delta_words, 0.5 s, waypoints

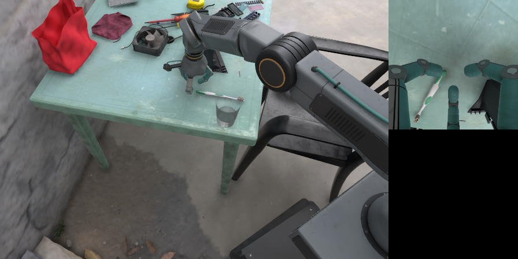R -14 765 669, -4 100 5, 25 -4 97, 37, tips 0 -27 133, 23 14 133, -23 14 133. Camera 796, -1 85 53, 100 1 0

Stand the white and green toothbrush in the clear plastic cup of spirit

R right 35 down 27 near 11 tipnear 3 tipright 3 open 1t500500500i500500500m500500500
